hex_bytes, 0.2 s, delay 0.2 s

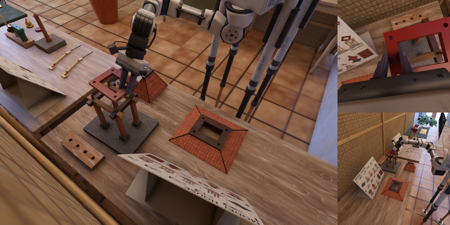R -157 491 502, -34 84 -42, -77 0 63, 27. Base. Camera 776, 0 78 62, 100 0 0

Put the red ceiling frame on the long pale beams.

7FC80984F81E7F67E1FFF800800800
